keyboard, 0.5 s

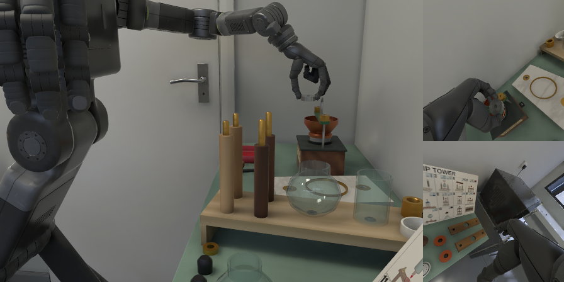R -111 28 278, 0 100 0, 36 0 -93, 96, tips 15 -12 123, 21 106 124, 4 106 125, -13 107 122, -28 104 102. L 254 140 960, 1 100 0, -97 1 26, 31, tips 15 -24 124, 24 -70 125, 7 -70 125, -10 -42 56, -22 -42 51. Base. Camera 377, -1 26 96, 100 3 0

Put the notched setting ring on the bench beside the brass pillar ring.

L> a72 f69 s64 e3 x15
